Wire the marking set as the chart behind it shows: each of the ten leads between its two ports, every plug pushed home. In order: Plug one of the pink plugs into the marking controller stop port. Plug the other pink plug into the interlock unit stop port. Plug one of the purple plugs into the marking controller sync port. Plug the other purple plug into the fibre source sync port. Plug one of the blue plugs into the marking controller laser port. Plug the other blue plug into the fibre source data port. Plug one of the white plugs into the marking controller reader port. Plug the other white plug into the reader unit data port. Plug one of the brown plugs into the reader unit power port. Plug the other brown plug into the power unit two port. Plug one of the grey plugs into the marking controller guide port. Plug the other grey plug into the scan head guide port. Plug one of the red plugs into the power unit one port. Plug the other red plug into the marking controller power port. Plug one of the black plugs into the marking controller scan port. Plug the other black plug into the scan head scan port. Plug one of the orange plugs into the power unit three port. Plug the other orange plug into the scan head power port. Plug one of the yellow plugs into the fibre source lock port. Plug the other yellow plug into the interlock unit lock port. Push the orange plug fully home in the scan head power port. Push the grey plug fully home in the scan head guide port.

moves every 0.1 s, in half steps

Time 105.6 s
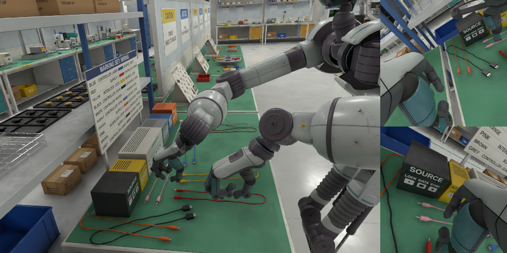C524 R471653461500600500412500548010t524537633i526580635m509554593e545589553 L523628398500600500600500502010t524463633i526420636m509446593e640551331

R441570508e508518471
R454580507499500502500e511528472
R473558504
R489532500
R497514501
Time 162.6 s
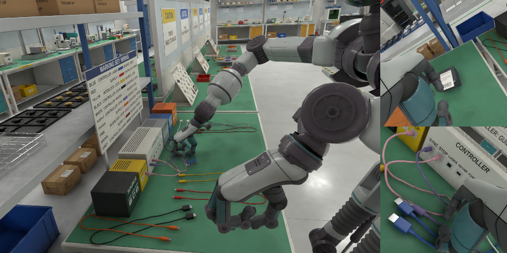C524 R486673543499600500401499489005t524540633i527576634m509554592e590558603 L521598340500600500600500503009t524463633i526420635m509446593e641554275

R502502462i499502502
R503502465i499503502
R504504469
R503504475
R501504481
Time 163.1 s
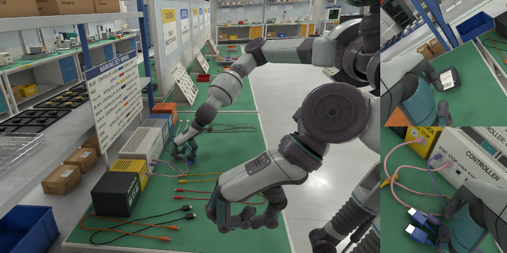C524 R486673534499600500401499489006t524540633i526578635m509554593e588560602 L521598340500600500600500503009t524463633i526420635m509446593e641554275

Ri500501501
hold
hold
hold
hold
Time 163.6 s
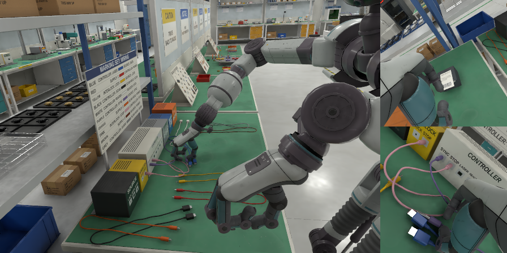C524 R486673533499600500401499489006t524539633i526578635m509554593e587560601 L521598340500600500600500503009t524463633i526420635m509446593e641554275

hold
Rt500504500i500497501
Rt500505500i501495500
hold
Rt500503500i501494500
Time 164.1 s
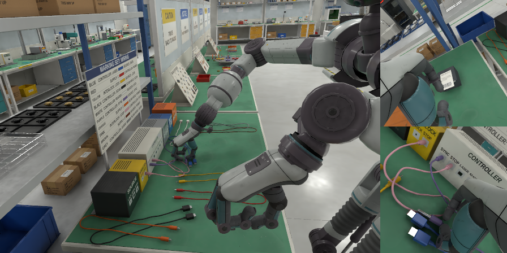C524 R486674533499600500401499489000t524543633i527574636m509554593e587560601 L521598340500600500600500503009t524463633i526420635m509446593e641554275

Rt500498500i500495500
Ri500495500
Ri501494500
Ri501495500
Ri501495499
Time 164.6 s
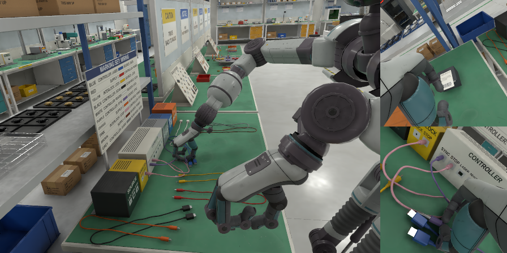C524 R486673532499600500401499489000t524542633i528567636m509554593e587560601 L521598340500600500600500503009t524463633i526420635m509446593e641554275

Ri500495499
R502498501t500503499i500498499
R502492501t501506498i501497498m500500497
R500478500m500499496
R498460499e501470503
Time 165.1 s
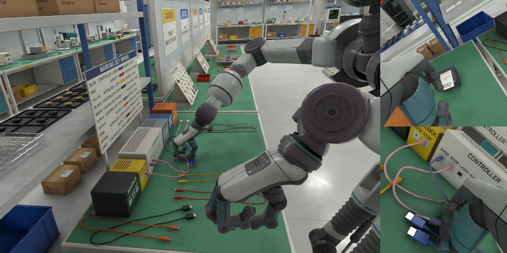C524 R487672533500600500401500489000t524544633i528564635m509554590e587559602 L521598340500600500600500503009t524463633i526420635m509446593e641554275

R499442493501506498500m500500496
R499430480501514498500m500500496
R499436459501530498500m500500496
R498452435501548498500m500501497e457500474
R499476418501558498500e427514451
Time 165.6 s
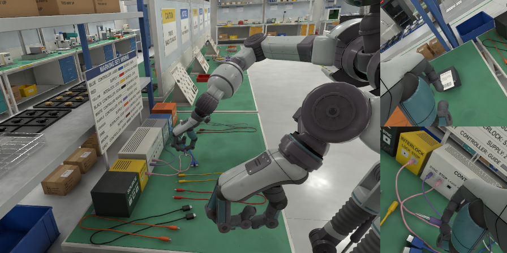C524 R487657525500600499400501510000t524544633i529564635m509554585e584554600 L521598340500600500600500503009t524463633i526420635m509446593e641554275

R495488412502562501500m500501500e410520434
R495496412502564501500e405526421
R497498410503564499500e402528411
R499500411503564499500e404532401
R499500411503564499500e409536394
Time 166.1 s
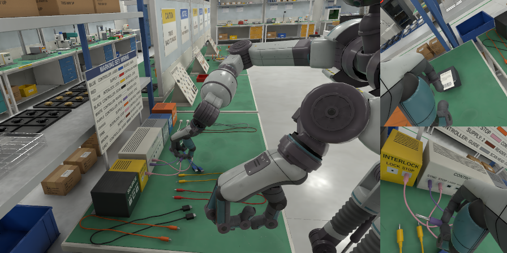C524 R486655503500600499421501561000t524544633i529564635m509555584e562561581 L521598340500600500600500503009t524463633i526420635m509446593e641554275

R495498412503566499500e417536389
R495500410503566499500e423540385
R495500410503564499500e433542382
R498500409501564498500e441540384
R497498410501564498500e444510378
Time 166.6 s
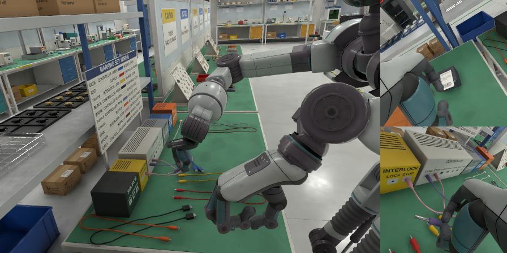C524 R484654481500600499468501595000t524544633i529564635m509555584e544570553 L521598340500600500600500503009t524463633i526420635m509446593e641554275

R497500410503564499500e443484374
R492498413503562499500e454488378
R489506416501560498500e464490382
R481516430501552498500e471484391
R473524450501538498500e480492410
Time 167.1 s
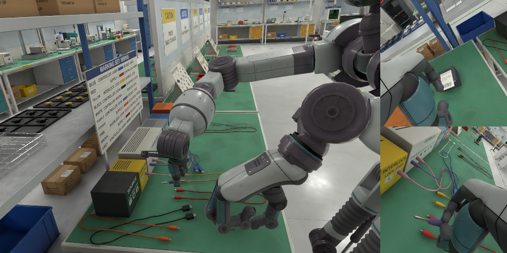C524 R482655459500600500521500598000t524544633i529564635m509555584e533567522 L521598340500600500600500503009t524463633i526420635m509446593e641554275

R472530474500524500500e492512441
R476524490
R485514500
R495506502
R500500500500500500500
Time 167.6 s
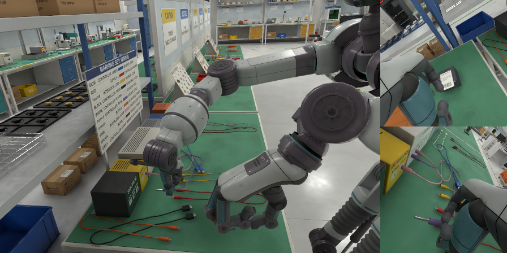C524 R477660456500600500531500595000t524544633i529564635m509555584e532570513 L521598340500600500600500503009t524463633i526420635m509446593e641554275

hold
hold
R488502504499502502500
R475504507501504503500
R461508510500506504500
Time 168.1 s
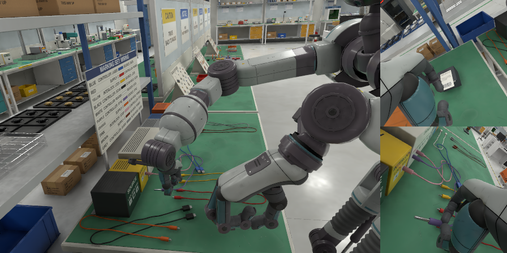C524 R476660456499600500532501595000t524544633i529564635m509555584e532570512 L521598340500600500600500503009t524463633i526420635m509446593e641554275

R453510509502506505500
R451508510502508505500
R458508509502506505500
R469506507500504504500e499498482
R481504503500502504500
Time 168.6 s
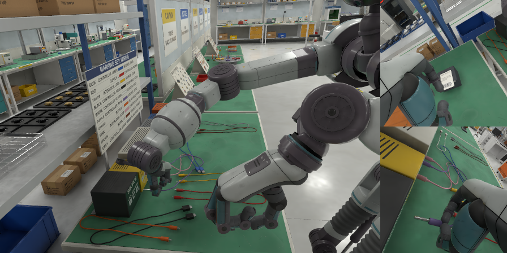C524 R464663459496600501538501593000t524544633i529564635m509555584e532572506 L521598340500600500600500503009t524463633i526420635m509446593e641554275

hold
hold
hold
R496500500
R491500501499502502500
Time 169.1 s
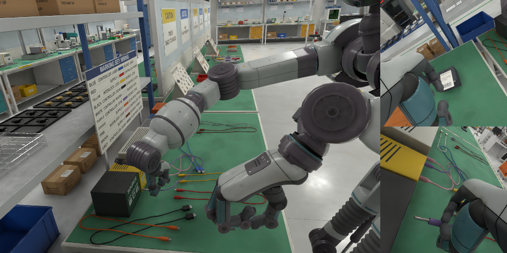C524 R462663459494600501538501592000t524544633i529564635m509555584e532572505 L521598340500600500600500503009t524463633i526420635m509446593e641554275

R487502501
R484502502499502502500e503514493
R481502503e504518491
R483500504e504516491
R488500502e503514493
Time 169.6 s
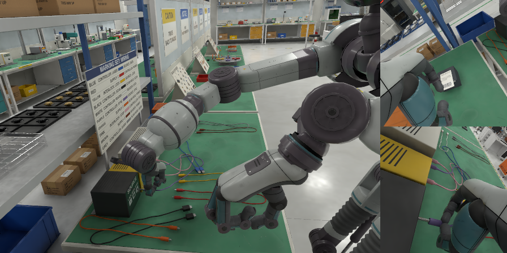C524 R458663460494600501540502592000t524544633i529564635m509555584e532574503 L521598340500600500600500503009t524463633i526420635m509446593e641554275

R493500501e501514496
hold
hold
hold
hold
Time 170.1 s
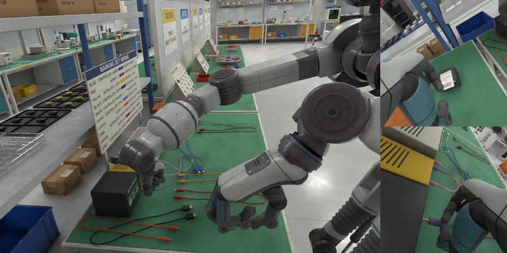C524 R457663460493600501539502592000t524544633i529564635m509555584e532576502 L521598340500600500600500503009t524463633i526420635m509446593e641554275

R488500502
R477500504m500499501e502510479
R471500503m500499502e503516471
R470502505e504514469
R468502504e502508464
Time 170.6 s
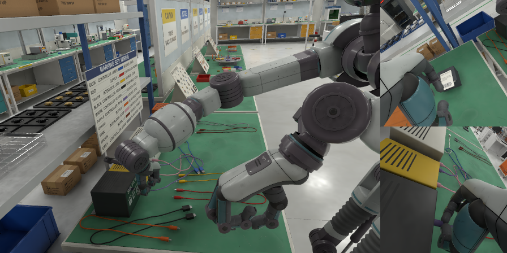C524 R453663461494600501539502592000t522545632i529565635m509554586e533579497 L521598340500600500600500503009t524463633i526420635m509446593e641554275

R467502508t503503499i500496498e501502466
R474504507e500500474
R483504504t504504499i501494497m500501499
hold
Rt504505499i501493497m500500498
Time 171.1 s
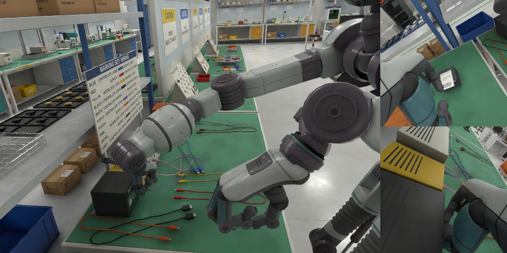C524 R449662461493600501539502592000t521546632i528566635m509555586e533579494 L521598340500600500600500503009t524463633i526420635m509446593e641554275

R491504505
R499504504t504506498i501492496m500500498
R506504502
R506504502t504507497i502491495m500501498
R504504501
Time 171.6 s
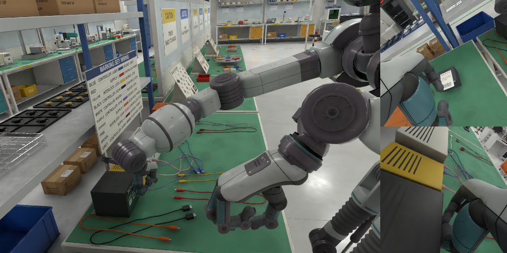C524 R450662461493600501539502592000t522545632i528564635m509555583e533579496 L521598340500600500600500503009t524463633i526420635m509446593e641554275

Rt503509496i502491495m500500498
hold
R500500500500500500500t502511495i501490494m500500498
hold
hold
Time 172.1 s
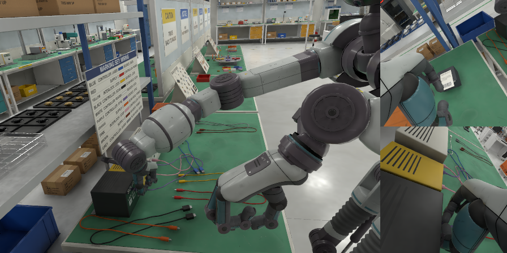C524 R450662461493600501539502592000t523545632i529564635m509555581e533579496 L521598340500600500600500503009t524463633i526420635m509446593e641554275

Rt503511495i502490494m500501498
R500500500
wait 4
Rt503509496i502492495m500499501
R502502501t502502498i500502498m500499506
R502504501t501495501i498512500m500500509
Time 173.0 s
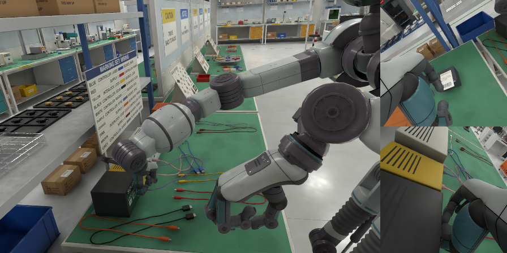C524 R450662461493600501539502592000t523545632i529565634m509555582e533579496 L521598340500600500600500503009t524463633i526420635m509446593e641554275

R500504500t501493501i498514500m500499513
Rt501492501i498513501
Rt501493501i499506501
Rt500498500
hold
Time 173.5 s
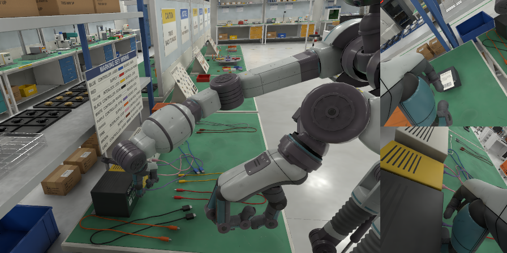C524 R450663461493600501539502592010t524536633i526579636m509554593e533579496 L521598340500600500600500503009t524463633i526420635m509446593e641554275

R503494499i500499500
R504486500t500501500
R513470499501500498500
R527454496
R553450496500498496500
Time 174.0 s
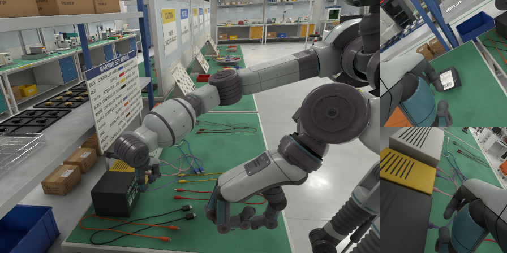C524 R454655460493600501539501592009t524538633i526579635m509554593e533576501 L521598340500600500600500503009t524463633i526420635m509446593e641554275

R582458494499496493500e497468576
R592472511499478491500e496438591
R586482539499454491500e502424608
R573496564499436491500e514438620
R554502574500430494500e525450620
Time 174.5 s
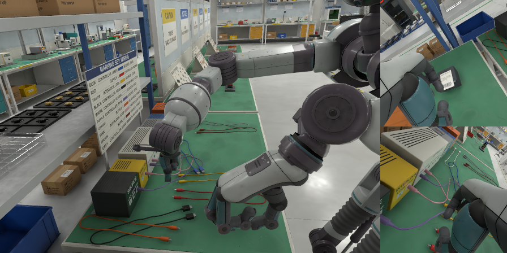C524 R474651466498600501512500599009t524538633i526579635m509554593e533563526 L521598340500600500600500503009t524463633i526420635m509446593e641554275

R541504575499428497500e531454616
R535504574499428497500e538456614
R533504574499428497500e547464618
R533500574500428500500e558474623
R535504574500430500500e567476622
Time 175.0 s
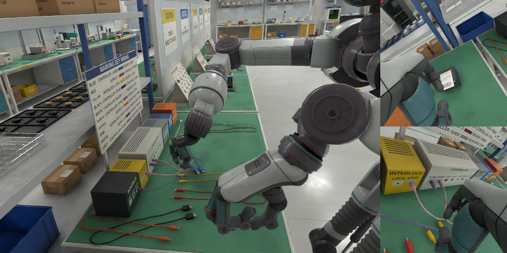C524 R484652485499600500448499586009t524538633i526579635m509554593e544553556 L521598340500600500600500503009t524463633i526420635m509446593e641554275

R532502575498430499500e575470619
R530502575498428499500e583466615
R533504574497428501500e593470613
R531502573497428501500e601472608
R531502573498430499500e610484602
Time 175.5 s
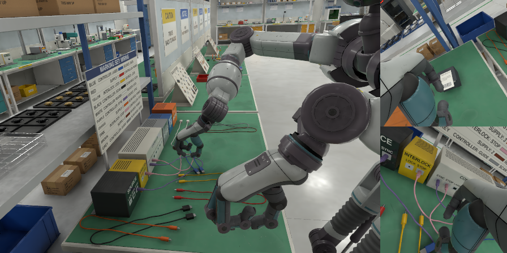C524 R492652504499600501407499537009t524538633i526579635m509554593e565545585 L521598340500600500600500503009t524463633i526420635m509446593e641554275

R531506573498430499500e619508600
R530512575496428500500e621510590
R526536569496436500500e599522566
R519560555497448501500e570540541
R513574533498468499500e533546520
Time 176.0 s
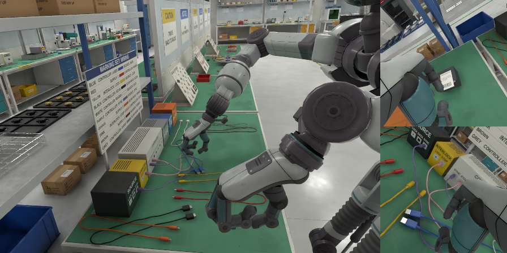C524 R500659521500600500402500479009t524538633i526579635m509554593e590549604 L521598340500600500600500503009t524463633i526420635m509446593e641554275

R502560516498486499500
R498536506
hold
hold
hold
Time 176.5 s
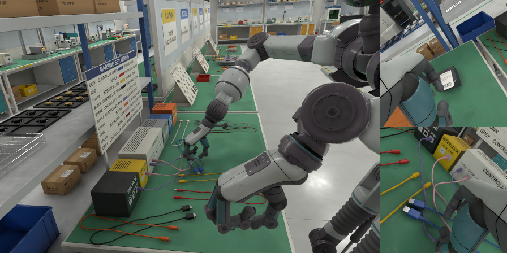C524 R500667523500600499404500473009t524538633i526579635m509554593e591554604 L521598340500600500600500503009t524463633i526420635m509446593e641554275

R500502500
R500510500t500503500i500498500
R501520498t500502499i500497499m500500499
R503526499t500501500i500499500m499500500
R503526497i500499500m499500500
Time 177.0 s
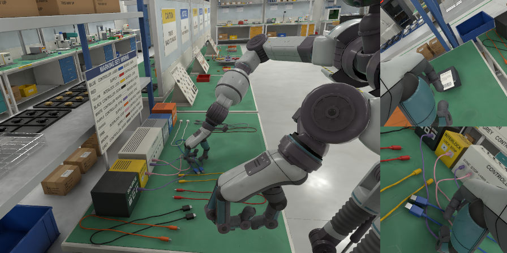C524 R501672523500600499404500473006t524539633i526577635m508554593e591556604 L521598340500600500600500503009t524463633i526420635m509446593e641554275

R501520498t501504498i501495498m500500498
R501514498t500500501i500499500m501500500
R500506500502500501500t500500501i500501500
Rt500499501m500500501
Ri500502501
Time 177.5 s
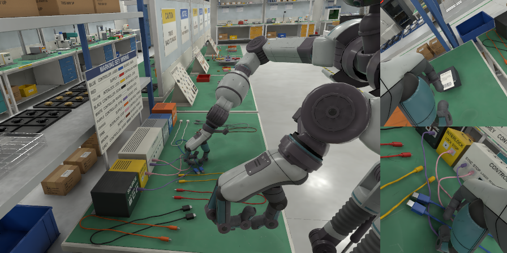C524 R501674523500600500404500473004t524540633i527576635m509554593e590558603 L521598340500600500600500503009t524463633i526420635m509446593e641554275

hold
Rt500502500i500500501
Rt500505500i500496500
hold
Rt500504500i501495500
Rt500503500i501495500
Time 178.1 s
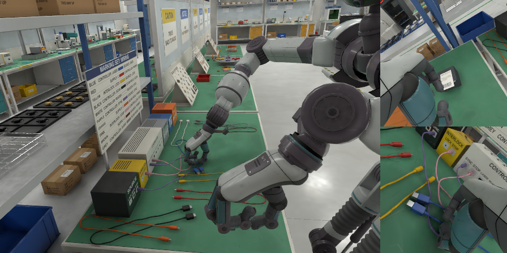C524 R501674523499600500404499473000t525545633i527573635m509554593e590559603 L521598340500600500600500503009t524463633i526420635m509446593e641554275

Rt500503500i501495500
Rt499503500i500495500
Rt499503500i500495500
Rt500504500i501495500
R504500501t500504500i501495499
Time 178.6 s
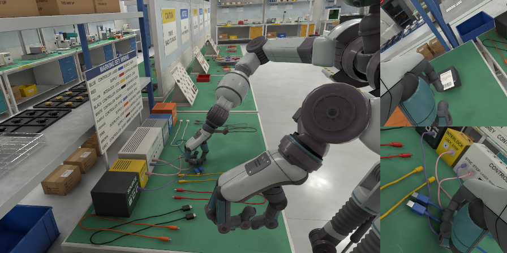C524 R501673522499600500404499473000t524549633i527568636m508554593e590558603 L521598340500600500600500503009t524463633i526420635m509446593e641554275

R506494502t500504500i501494499
R510486502t500505499i500498499
R514478502t501505497i501494496
R524474505500502500500t502515491i503485490m500500497e524482514
R537478509t504523484i505476483m500499496e534484518
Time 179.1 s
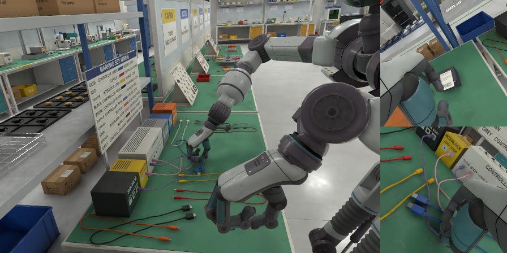C524 R504670523500600500404500474000t524551634i527567637m509554592e594556606 L521598340500600500600500503009t524463633i526420635m509446593e641554275

R552488510500504500500t505526483i506474481
R558502512m500500496
R549516511m500500496
R537526509499502497500t505525482m500500496
R522526505m500500496
